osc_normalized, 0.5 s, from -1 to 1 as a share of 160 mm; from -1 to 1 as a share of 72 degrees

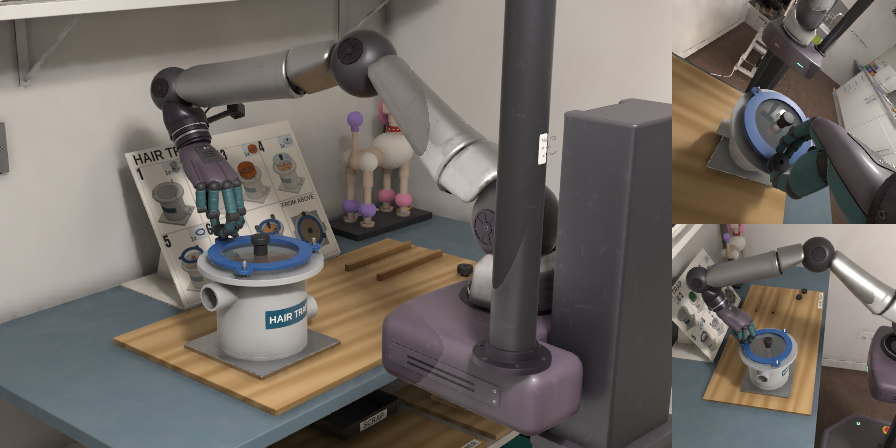R 578 96 197, 0 0 -100, -100 8 0, 24, tips 15 26 124, 23 66 125, 6 65 125, -10 40 65, -21 39 59. Base. Camera -712 1014 685, 71 -64 -29, -67 -74 0

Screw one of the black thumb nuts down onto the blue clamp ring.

[0.003, 0.000, -0.002, 0.002, 0.004, -0.496, 0.86, 0.003, 0.033, -0.013, -0.006, -0.023, -0.010, 0.000, -0.028, -0.008, 0.001, -0.001, -0.027, 0.004, 0.004, -0.022, 0.000, 0.000, 0.000]
